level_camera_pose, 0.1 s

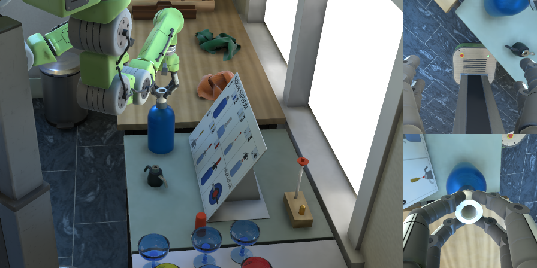R -76 1028 1655, -7 100 1, -100 -7 -7, 7, tips 18 -13 146, 18 11 146, -18 10 146, -18 -11 146. L -222 984 1608, 0 100 0, 81 0 -59, 126, tips 18 74 147, 18 -74 147, -18 -74 147, -18 74 147. Base. Camera 1997, 3 58 81, 100 -5 0
R481757664493600501400493493007t500500500i500500500m500500500r500500500 L445746652500600500581500441126t500500500i500500500m500500500r500500500 B500500500

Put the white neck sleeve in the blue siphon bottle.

R481760664493600501400493493007t500501499i499500500m499500500
